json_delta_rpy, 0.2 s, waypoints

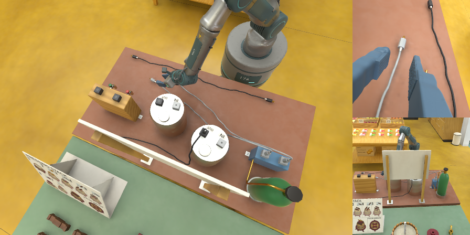R 305 -490 86, -32 -65 -69, -90 44 1, 38. Base. Camera 826 -217 980, -31 -15 -94, -22 97 -9

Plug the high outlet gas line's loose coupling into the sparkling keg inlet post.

{"arm": {"position": {"x": -4.7, "y": -26.4, "z": -20.7}, "rotation": {"roll": -0.5, "pitch": -0.1, "yaw": 0.1}}, "base": {"forward": 0.1, "left": 0.2, "turn_left": 0.0}}
